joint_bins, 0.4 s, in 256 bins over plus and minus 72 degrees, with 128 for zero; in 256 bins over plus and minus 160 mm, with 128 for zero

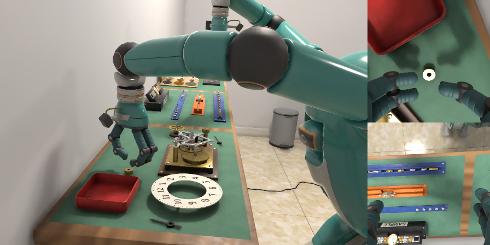R joints 150 98 -89 107 -61 110 134, 416 -338 213, 0 0 -100, 0 100 0, 126, tips 0 -75 146, 12 74 147, -12 74 147. L joints 131 59 -100 78 -68 80 8, 608 183 29, 0 -1 -100, 82 -57 1, 25, tips 0 21 129, 12 -22 131, -12 -20 130. Torso joints 359. Base. Camera 445 903 355, 6 -95 -30, -100 -8 5

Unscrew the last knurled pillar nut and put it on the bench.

128 128 128 128 128 128 128 255 128 128 128 128 128 128 128 128 128 132 130 138 138 127 137 81 49 128 128 128 128 128 128 128 128 128 128 128 128 128
